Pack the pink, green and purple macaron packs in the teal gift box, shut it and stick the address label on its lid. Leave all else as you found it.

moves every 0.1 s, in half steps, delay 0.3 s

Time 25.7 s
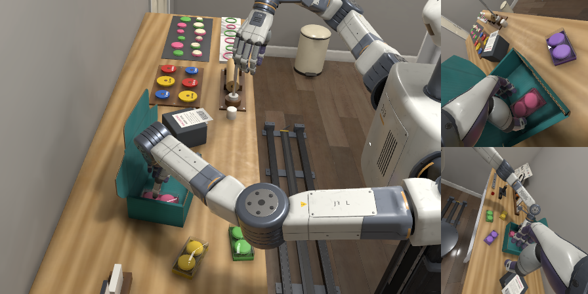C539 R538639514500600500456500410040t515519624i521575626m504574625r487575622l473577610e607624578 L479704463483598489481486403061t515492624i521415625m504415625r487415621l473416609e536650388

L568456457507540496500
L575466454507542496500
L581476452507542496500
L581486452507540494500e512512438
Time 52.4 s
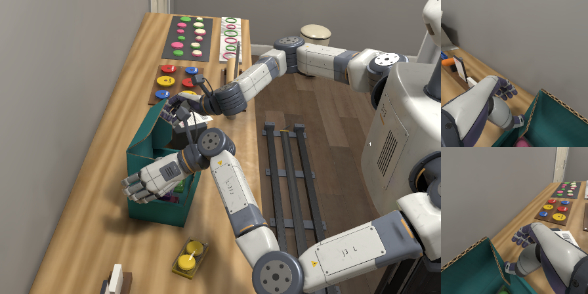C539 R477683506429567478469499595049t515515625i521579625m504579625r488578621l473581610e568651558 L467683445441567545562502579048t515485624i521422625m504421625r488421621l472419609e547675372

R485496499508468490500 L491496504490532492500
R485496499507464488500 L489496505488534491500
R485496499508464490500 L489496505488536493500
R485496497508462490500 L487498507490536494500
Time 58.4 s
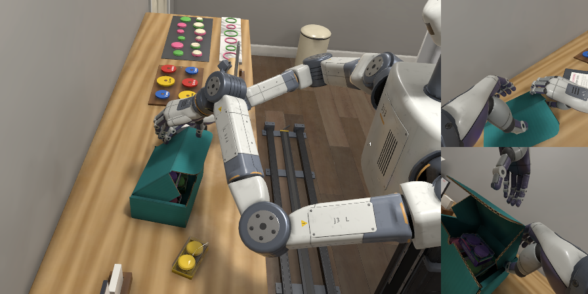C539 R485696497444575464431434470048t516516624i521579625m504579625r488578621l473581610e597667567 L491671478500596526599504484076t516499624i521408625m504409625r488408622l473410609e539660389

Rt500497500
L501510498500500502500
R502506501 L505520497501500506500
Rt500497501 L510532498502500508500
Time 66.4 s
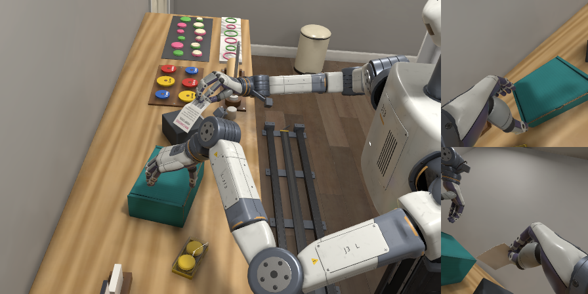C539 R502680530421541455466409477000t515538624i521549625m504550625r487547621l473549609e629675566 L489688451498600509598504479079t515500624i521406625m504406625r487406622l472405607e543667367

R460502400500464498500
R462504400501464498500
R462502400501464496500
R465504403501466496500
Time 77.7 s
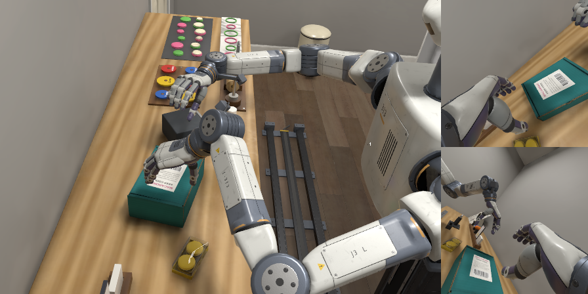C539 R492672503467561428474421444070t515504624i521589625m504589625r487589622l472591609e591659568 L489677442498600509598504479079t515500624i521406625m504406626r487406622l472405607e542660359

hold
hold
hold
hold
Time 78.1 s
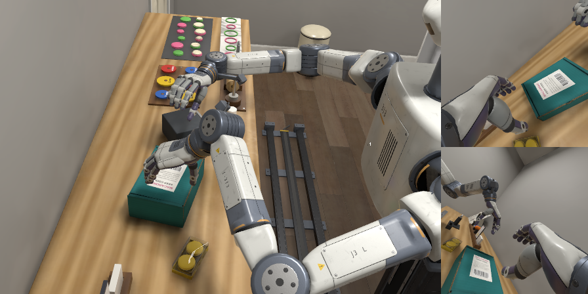C539 R492672503467561428474421444070t515504624i521589625m504589625r487589622l472591609e591659568 L489677442498600509598504479079t515500624i521406625m504406626r487406622l472405607e542660359

hold
hold
hold
hold
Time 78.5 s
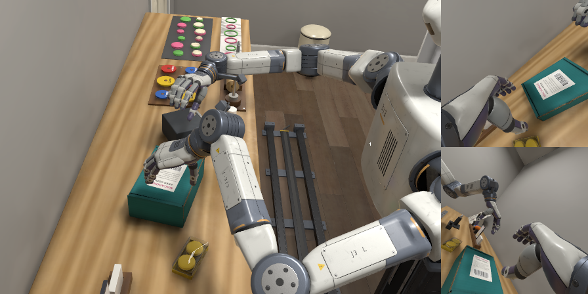C539 R492672503467561428474421444070t515504624i521589625m504589625r487589622l472591609e591659568 L489677442498600509598504479079t515500624i521406625m504406626r487406622l472405607e542660359

done
